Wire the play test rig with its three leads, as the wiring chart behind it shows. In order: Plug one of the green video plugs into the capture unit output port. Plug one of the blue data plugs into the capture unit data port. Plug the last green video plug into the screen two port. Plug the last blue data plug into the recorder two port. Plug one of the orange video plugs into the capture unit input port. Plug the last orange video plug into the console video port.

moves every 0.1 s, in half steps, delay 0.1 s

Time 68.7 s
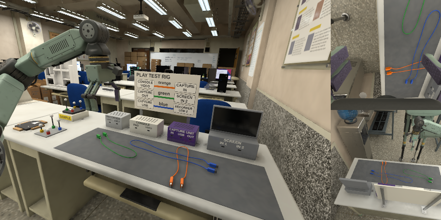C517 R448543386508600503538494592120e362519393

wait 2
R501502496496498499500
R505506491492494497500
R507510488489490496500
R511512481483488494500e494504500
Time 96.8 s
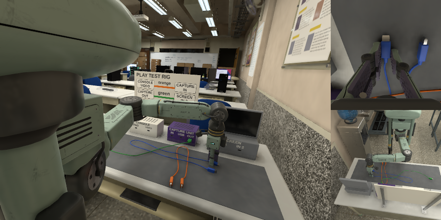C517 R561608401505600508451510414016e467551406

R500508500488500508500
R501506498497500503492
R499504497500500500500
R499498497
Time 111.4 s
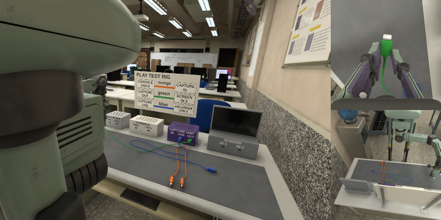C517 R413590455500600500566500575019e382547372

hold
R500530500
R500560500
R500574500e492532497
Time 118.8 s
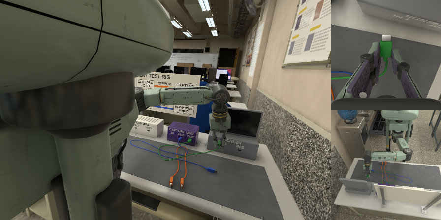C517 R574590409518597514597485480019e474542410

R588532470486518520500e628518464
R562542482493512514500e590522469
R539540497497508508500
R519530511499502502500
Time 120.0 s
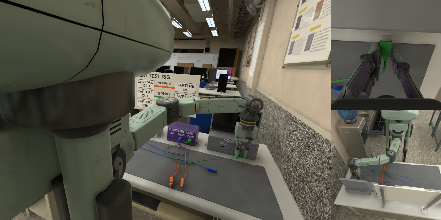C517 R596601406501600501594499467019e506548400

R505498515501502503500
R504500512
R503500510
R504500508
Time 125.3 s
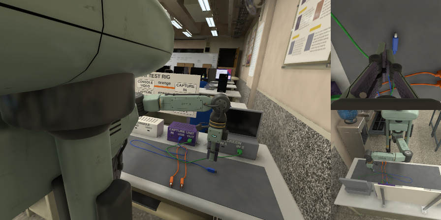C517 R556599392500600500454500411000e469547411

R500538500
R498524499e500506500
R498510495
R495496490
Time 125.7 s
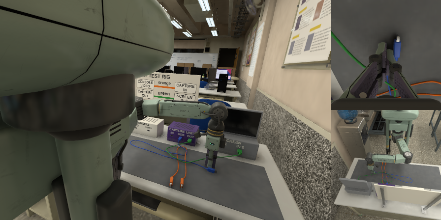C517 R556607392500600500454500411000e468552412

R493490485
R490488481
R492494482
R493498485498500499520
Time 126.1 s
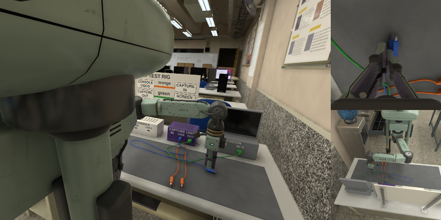C517 R554605389500600500454500411000e467551412

hold
hold
hold
hold
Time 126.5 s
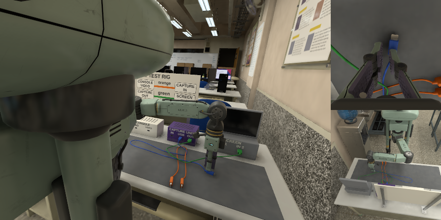C517 R554605387500600500454500411016e466551412

R498500499
R498502499497500503500
R500502500484500509500
R502502501471500515500
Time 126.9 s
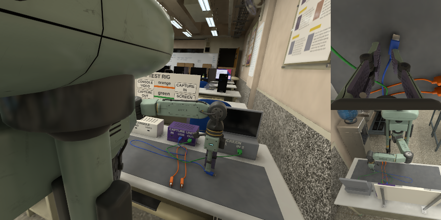C517 R553605387498600497454497411020e467552412

R500502500479500511500e517510500
R500502500492500505500
hold
R500500500
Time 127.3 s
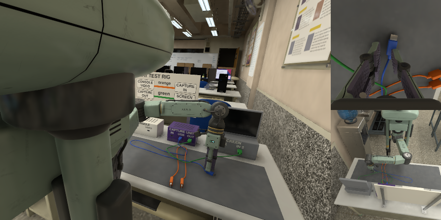C517 R553606387492598484455482413020e470554412

hold
R498500495490516505500
R495504490477540511500e529508498
R493506489479540509500e527494497
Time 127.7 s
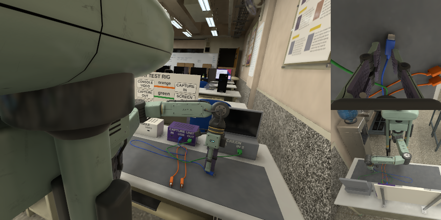C517 R553606386487597480447476418020e471555412

R493502489490524503500e507484498
R493502491e498486499
R495508496500504500500
R498508499
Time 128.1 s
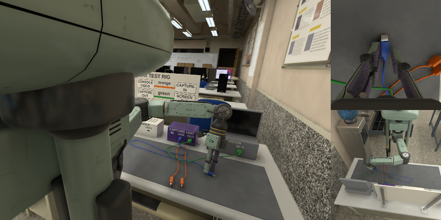C517 R552606384481595475436469430020e474553411

R501506498500500500495
R501506498501498498500
R499506497504500495500
R497506497512498490500
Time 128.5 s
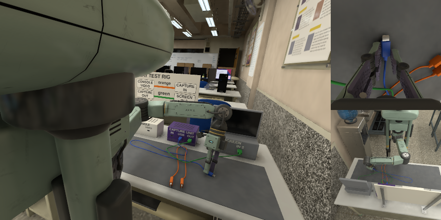C517 R552607385482596477435471430017e473553411

R498506495521496484500
R499508497526496482500
R499510497528496481500
R500512500521496484500e479488499
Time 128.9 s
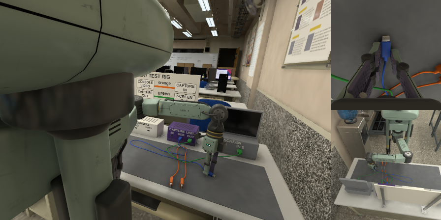C517 R551607384494600493434491425016e468551411

R500510500509498493492e487492500
R501506503503498499500
R501504503
R501498503
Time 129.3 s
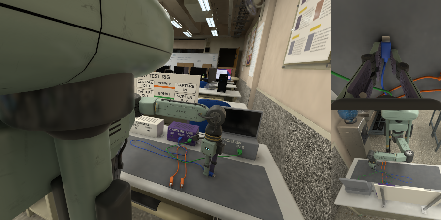C517 R551608384500600500435500424016e465548411

R501490503
R500470500
R500448500
R500436500e502468494
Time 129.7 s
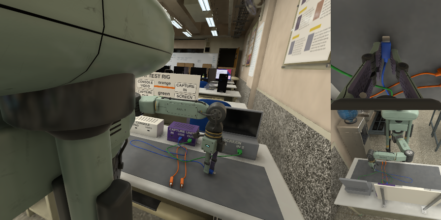C517 R551604384500600500435500424015e465547411

R500432500e500464494
R500446500e502472494
R500462500e501482496
R500482500e501490498
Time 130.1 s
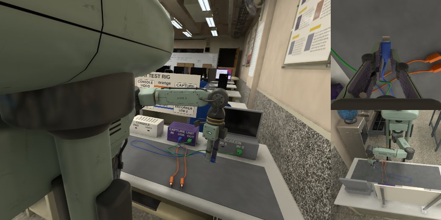C517 R551591384500600500435500424015e465541410

hold
hold
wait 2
B499501500
B498507500
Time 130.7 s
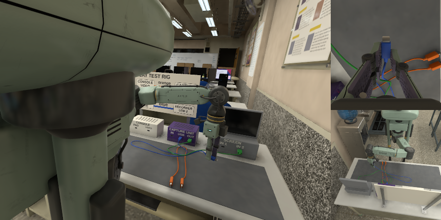C517 R551589384500600500435500424015e465539410

B495516500
B492526500
R498498499 B490531500
B489531500
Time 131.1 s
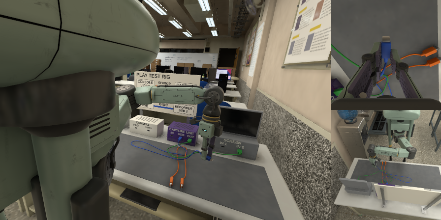C517 R543589385500600500435500424015e455539410

B490528500
B493520500
B497511500
hold
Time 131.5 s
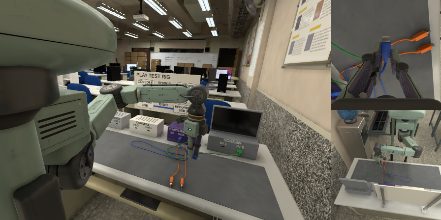C517 R532589385500600500435500424015e446539411

hold
hold
hold
hold
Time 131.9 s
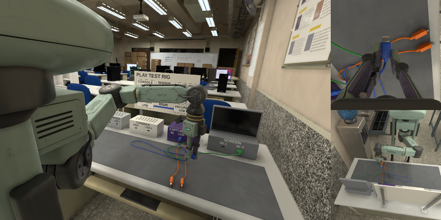C517 R532589385500600500435500424015e446539411

R494500504501498498500
R485500512503494497500
R466500528507482492500
R443500545509472486500
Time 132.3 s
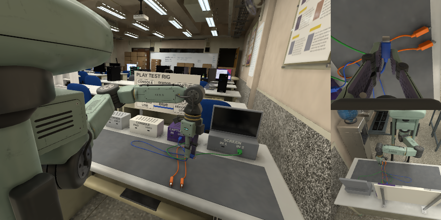C517 R529589387502600502438503422015e443539411

R422498561514464480500e374502483
R410500571518456479500e362502470
R401500579517452483500e365508461
R401500579513452488500e382512456
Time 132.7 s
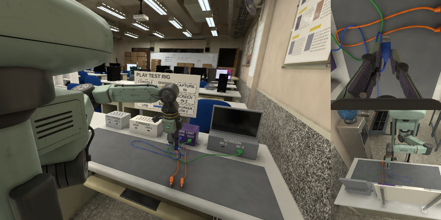C517 R511589401514598516466520408015e418540407

R399500578508452490500e396514451
R400500576504452495500e409512452
R399500578501452496500e424508451
R400500576501452498500e434504452
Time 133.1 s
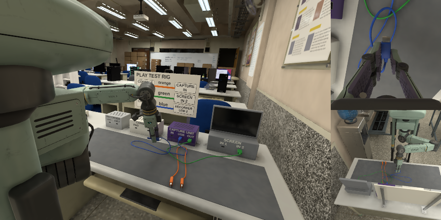C517 R489589418513596525502525403015e394544397

R396500579501452496500e441508453
R401500577501454496500e449510458
R400500576501454496500e457510461
R399500578502452494500e464506463
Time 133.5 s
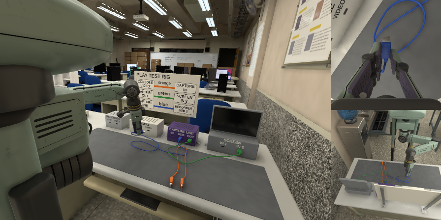C517 R467589436507595529537525411015e381546387

R402500575500452494500e472506471
R400498576498452495500e482506480
R397500577489452494500e494502493
R402502575481454493500e507500509
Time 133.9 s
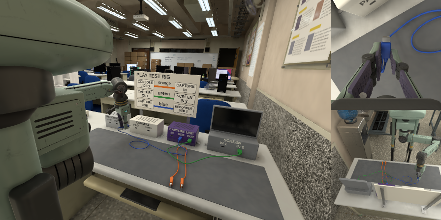C517 R445589453501596528568521429015e375548380

R403510573475454493500e520498522
R408520571472456494500
R425532558476464495500
R445542544480474497500
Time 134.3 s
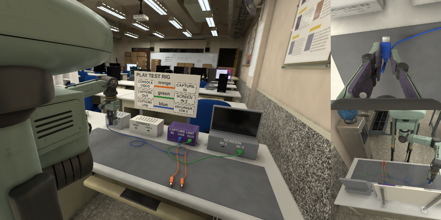C517 R424592468500600509589504454015e378548385

R473540533490484498500
R495530524496494500500
R508518520
R510506519
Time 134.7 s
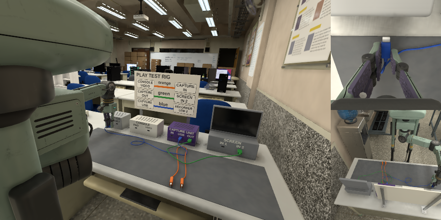C517 R418600475501600501593500463015e384552391

R508500514502500501500
R504500508
hold
R502500501
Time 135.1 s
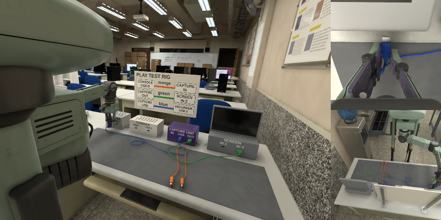C517 R420600477500600501593501463015e387552393

hold
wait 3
R504498508501500498500
R505498515501498498500e512492509
R508500514
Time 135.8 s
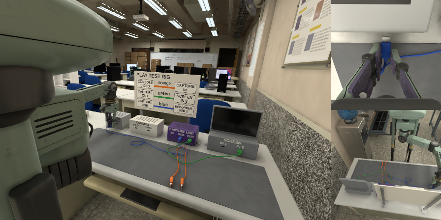C517 R420600478501600502593500463015e387553394

R505500510
R504500508
R502500507
R504500508
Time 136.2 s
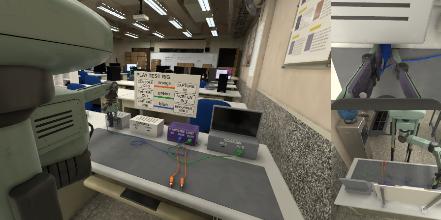C517 R421600480501600502593500464015e390551395

R503500510
R504500512
R505500515
R506500517
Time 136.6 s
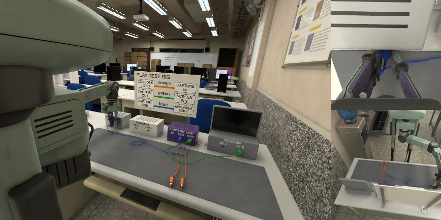C517 R422600482501600501593500464015e392552397

R508500518
R507500515
R506500513
R503500510
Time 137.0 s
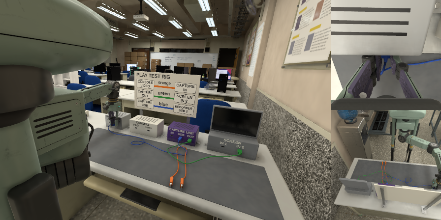C517 R422600483500600500593500464015e394551398

R502500505
R500500500
R499500497
hold
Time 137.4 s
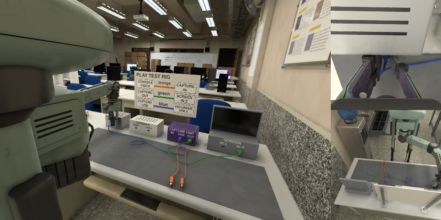C517 R422600483501600501593500464015e393552398

hold
R501500498500500500513
hold
hold
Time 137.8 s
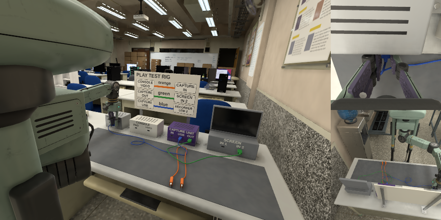C517 R422600483501600502593500464016e392552397

hold
R498498499
R499494497
R498486495
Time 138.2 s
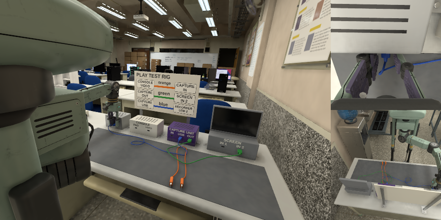C517 R422600483501600502593500464028e392552397

R497472490
R499462487500502500500
R504464482504508500500e484476486
R515474476508516501472
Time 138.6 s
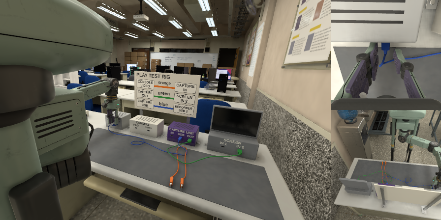C517 R422594480501600503593500462028e389548395

R536484456515532506500
R555494437523548508500
R570498419528560510500
R577498411527566512500e452502450
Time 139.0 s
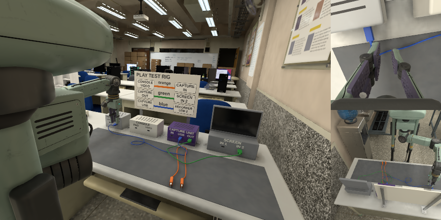C517 R429591471499599514582509443016e382548388

R583500407520570514500e467496462
R584500405513572516500e479494475
R582500405505570515500e493496491
R583500403499570515500e505492504
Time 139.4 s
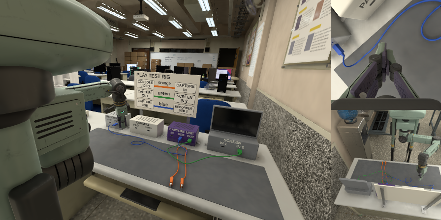C517 R446590451500595532542529414000e374547380

R584500405497570514500e517494517
R584502405495570513500e521492523
R584502405497570514500e529490530
R584500405497570514500e537494539
